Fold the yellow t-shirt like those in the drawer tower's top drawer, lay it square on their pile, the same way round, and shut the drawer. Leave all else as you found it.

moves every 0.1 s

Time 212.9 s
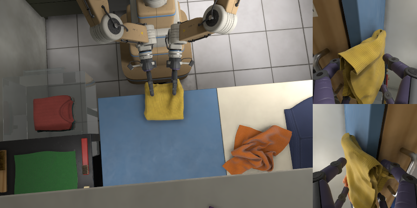C583 R492783303515532407494595532068t500455646i500540647e455711347 L518783304497532405499405468067t500543646i500460646e553708353

R500497502t500510499i500488498 L500497502t500496500i500500501
R500497502t500502500i500497500 L500497502t500495500i500510499
Rt500509499i500487498 L500497502i500505500
R499498503t500502500i500503501 Lt500496500i500505500
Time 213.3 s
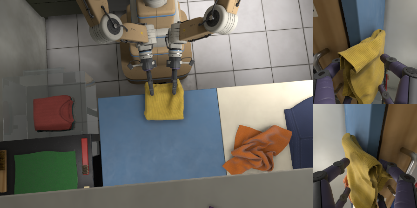C583 R492782303515532407494595532050t500464645i500531646e454711347 L518782304497532405499405468057t500539646i500465646e553708353

Rt500505501i500500501 L500498502t500489499i500513498
R500497503t500501501i500503501 L500498502t500498500i500503500
Rt500505500i500497500 L500498503t500492499i500512498
R500497502t500505499i500491499 L500497503t500498500i500498501
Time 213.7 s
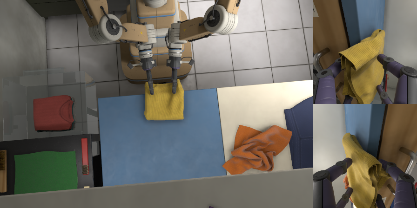C583 R492782304515532407495595532047t500468646i500532647e454712346 L518782305497532405499405468041t500531645i500473645e554708353

Rt500505500i500496500 Lt500493499i500509499
R499498503t500504499i500494499 Lt500486497i500519495
R499497503t500513497i500483495 L500498502t500479493i500531488
Rt500521493i500471489 L500497502t500480493i500527488
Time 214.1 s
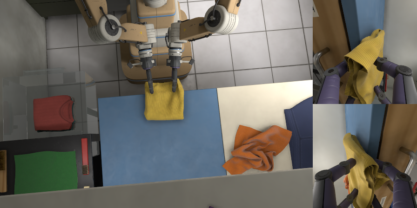C583 R492782304515532407494595532024t500478644i500519644e453712346 L518782305497532405499405468004t500515641i500494640e554708353

R500498502t500521493i500471488 L500497502t500485495i500519492
R500498502t500516495i500479492 L500498502t500492499i500509498
R500497503t500513496 L500498503t500491499i500510498
Rt500514495i500484494 Lt500488496i500515494
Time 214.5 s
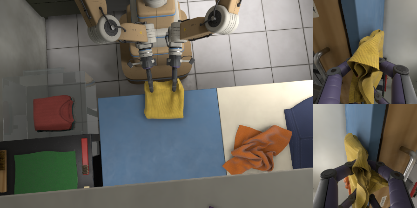C583 R492781305515532407495595532004t500487643i500507641e452712346 L518781306497532405499405468003t500514643i500494642e555708353

Rt500514495 L499498502t500490497i500511496
R499498502t500511496i500487495 Lt500493498i500507498
Rt500515494i500482492 Lt500488495i500514494
Rt500517493i500480491 L500498501t500488495
Ri500480490 Lt500486494i500517492
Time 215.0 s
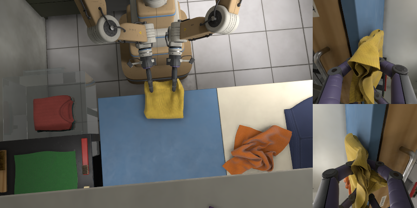C583 R492781305515532407494595532004t500487645i500507643e452712346 L518781306497532405499405468003t500513644i500494643e555708353

Rt500518491i500479489 Lt500483492i500520489
Rt500519491i500478489 Li500521489
Lt500482492
hold
Ri500478488 Li500522488
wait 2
R500495500503502499500 L500495500503499501500
R500491499506503499500 L500491499507499503500
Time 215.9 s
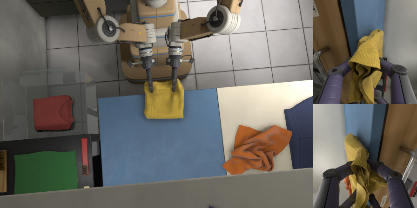C583 R492780305513535407496594535003t500487645i500507643e451712346 L517780306497535406500406465002t500513645i500494643e556708352

R500486498509504499500 L501487497509498504500
R501483496511505498500 L501484496511498505500
R501482495512505498500t500519491e478495491 L501482495512498506500
R501482495513505498500e478499494 L501482495512498506500t500482491e530494498
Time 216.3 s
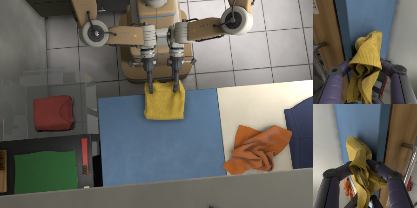C583 R492774303508550414501586551003t500487645i500507643e443710342 L518774304497550414509414450002t500512644i500494643e566703349

R500482495513503498500 L500482494513499505500
R500483495512501498500i500477488 L500483494513500503500
R501483494513500499500 L501484493513501502500i500523487
R500484493513499500500 L501485492513502501500
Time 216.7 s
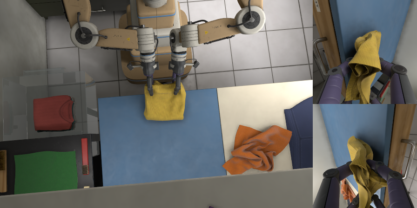C583 R493768300508566426503574567003t500488645i500508644e437708340 L518768301494566425512426434002t500512644i500493643e576703350

R500485493513499500500t500519491e493475488 L501485492513502501500
R500484493514499499500i500476487e494471489 L501484493513502501500
R501483494514499499500e495469490 L501484493514501501500
R500483493514499499500e496469492 L501483493514501501500
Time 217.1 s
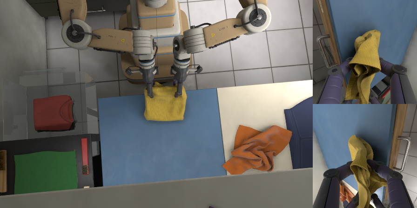C583 R493762297510580440503560580004t500488645i500508644e435696335 L519763297491580440511441420002t500512644i500493643e577698348

R500481493514498500500t500519490e496470493 L500481495514501502500
R500480494514497500500e497471495 L500480496513501502500e494476494
R500478494514496500500i500475486e498470496 L500478496513500501500e491471494
R499476494514496500500e501471498 L500476496513499501500e488470495
